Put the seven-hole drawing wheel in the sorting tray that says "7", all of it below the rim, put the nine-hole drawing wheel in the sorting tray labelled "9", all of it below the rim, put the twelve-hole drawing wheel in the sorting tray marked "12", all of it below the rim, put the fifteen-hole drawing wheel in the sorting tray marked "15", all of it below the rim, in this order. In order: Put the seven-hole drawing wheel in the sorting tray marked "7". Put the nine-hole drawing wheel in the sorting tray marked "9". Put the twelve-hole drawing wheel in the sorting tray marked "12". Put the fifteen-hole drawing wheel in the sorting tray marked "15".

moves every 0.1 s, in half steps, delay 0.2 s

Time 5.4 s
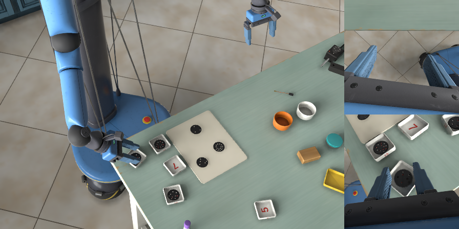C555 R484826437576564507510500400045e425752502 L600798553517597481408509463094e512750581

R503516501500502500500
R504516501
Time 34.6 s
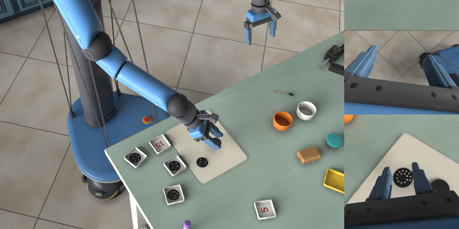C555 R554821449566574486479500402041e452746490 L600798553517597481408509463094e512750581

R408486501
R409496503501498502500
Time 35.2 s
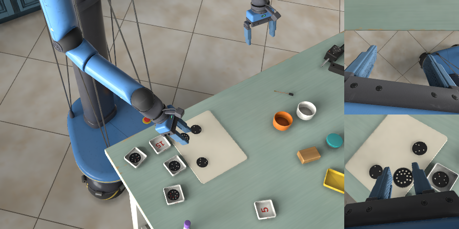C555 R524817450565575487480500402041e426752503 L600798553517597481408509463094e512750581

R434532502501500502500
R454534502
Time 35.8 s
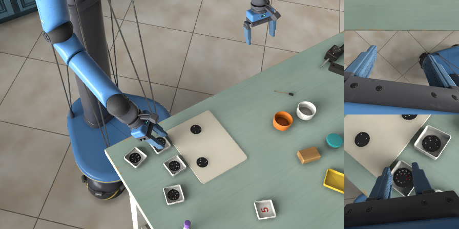C555 R506826450564576487480501402041e417751511 L600798553517597481408509463094e512750581

hold
R498508501
R498516501
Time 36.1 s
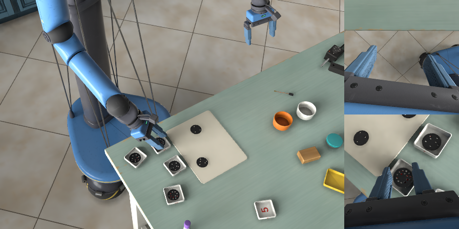C555 R506826450564576487480500402041e417751511 L600798553517597481408509463094e512750581

R500512500498500501500
R500504500
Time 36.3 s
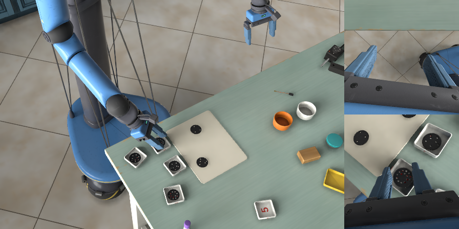C555 R506827451564576487480500402041e417751511 L600798554517597481408509463094e512750581

hold
hold
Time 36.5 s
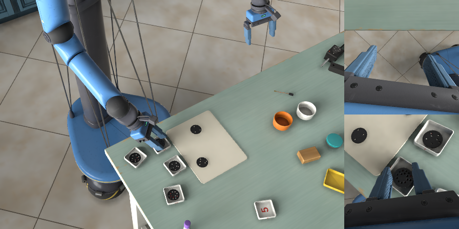C555 R506829451564576487480500402041e418751511 L600798553517597481408509463094e512750581

R500498500500500500510
R500498500500500500504
R500500500
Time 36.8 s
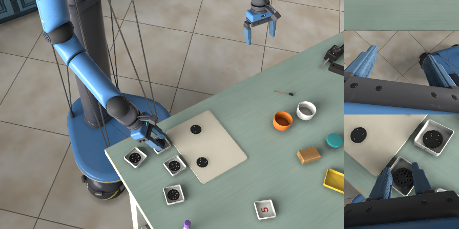C555 R506829451564576487480500402041e418751511 L600798553517597481408509463094e512750581

hold
hold
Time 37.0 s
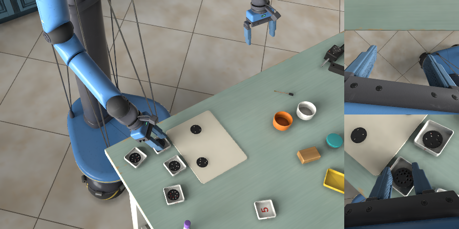C555 R506829451564576487480500402048e418751511 L600798553517597481408509463094e512750581

hold
hold
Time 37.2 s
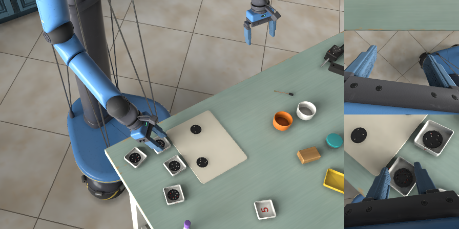C555 R506829451564576487480500402045e418751511 L600798553517597481408509463094e512750581

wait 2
R500490500
R500478500
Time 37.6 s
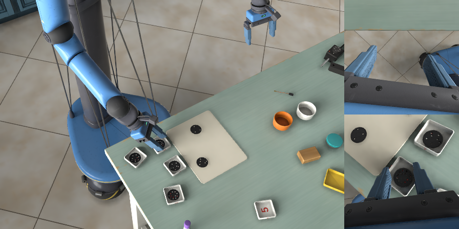C555 R506829451564576487480500402045e418751511 L600798553517597481408509463094e512750581

R498460501
R492444502
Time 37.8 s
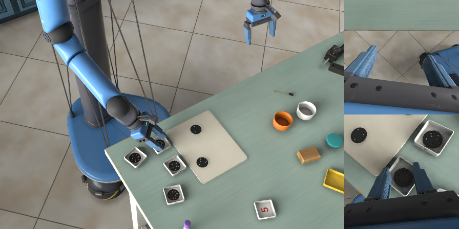C555 R506828451564576487480499402045e417751511 L600798553517597481408509463094e512750581

R482428503501500502500
R472420505
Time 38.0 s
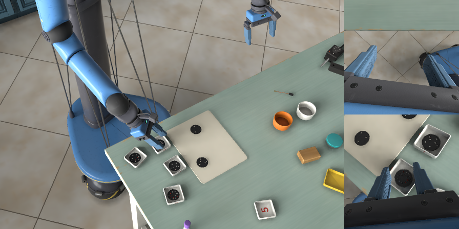C555 R506824451564576486480499402045e416751512 L600798553517597481408509463094e512750581

R463428508
R459442509
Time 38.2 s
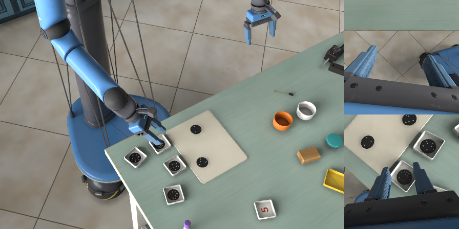C555 R504816451563576487480499402045e414750515 L600798553517597481408509463094e512750581

R463458508
R473474506
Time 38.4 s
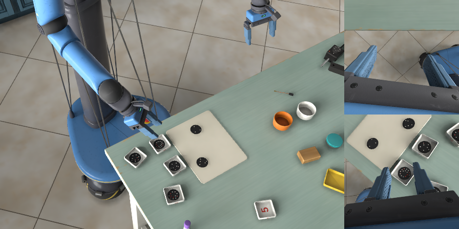C555 R500808452563577487480499402045e411749519 L600798553517597481408509463094e512750581

R487488504
R496496501
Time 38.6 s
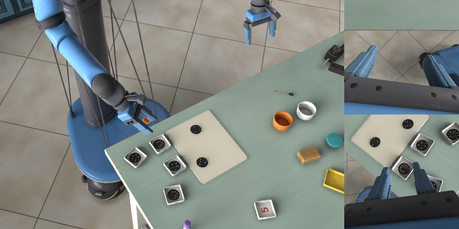C555 R495803453563576487480499402045e409748523 L600798554517597481408509463094e512750581

hold
hold
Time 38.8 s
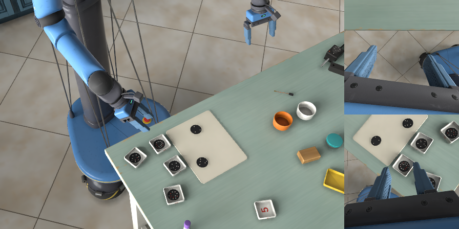C555 R493801453563576487480499402045e409748525 L600798554517597481408509463094e512750581

hold
hold
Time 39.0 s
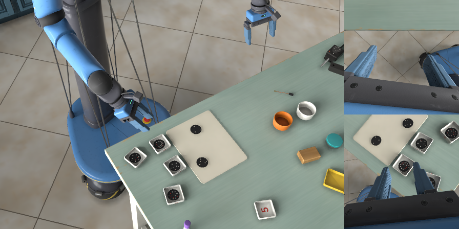C555 R493801453563576487480499402045e409748525 L600798553517597481408509463094e512750581

hold
hold
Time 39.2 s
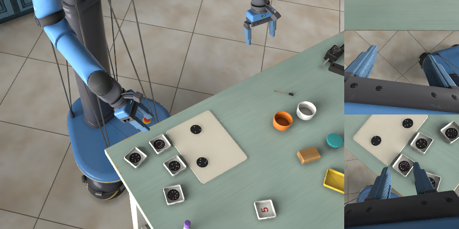C555 R493801453563576487480500402045e409748525 L600798553517597481408509463094e512750581

hold
hold
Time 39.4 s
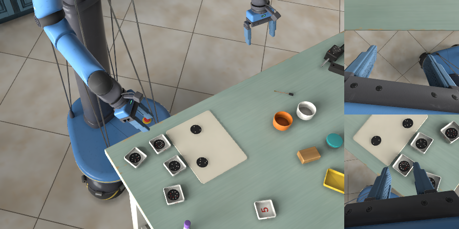C555 R493801453563576487480500402045e409748525 L600798553517597481408509463094e512750581

hold
hold
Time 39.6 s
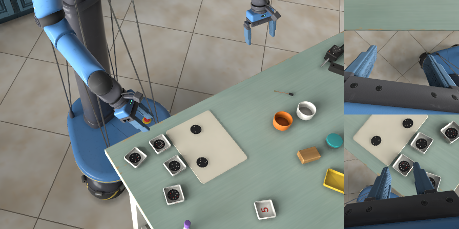C555 R493801453563576487480500402045e409748525 L600798553517597481408509463094e512750581

hold
hold
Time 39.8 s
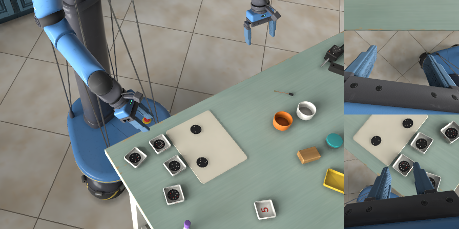C555 R493801453563576487480500402045e409748525 L600798553517597481408509463094e512750581

done
